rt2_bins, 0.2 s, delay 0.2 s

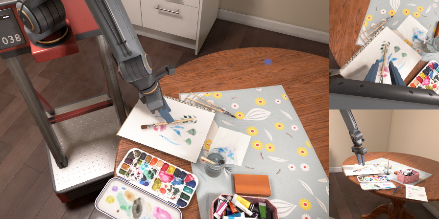R 471 305 69, 7 34 -94, 98 -19 0, 36. Camera 1039 70 897, -57 22 -79, 38 93 -1

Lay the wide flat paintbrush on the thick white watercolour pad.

0 128 128 146 128 127 128 79
